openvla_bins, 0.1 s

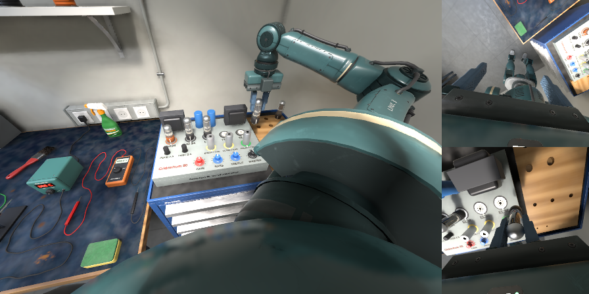R 135 -148 543, 0 70 71, 99 -10 10, 29. L -344 -39 -3, 0 71 70, 65 -53 54, 110. Base. Head -49 44. Camera 460, 0 -71 -70

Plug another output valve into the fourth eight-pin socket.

108 131 128 128 124 123 1 128 128 128 128 128 128 255 128 128 128 128 128
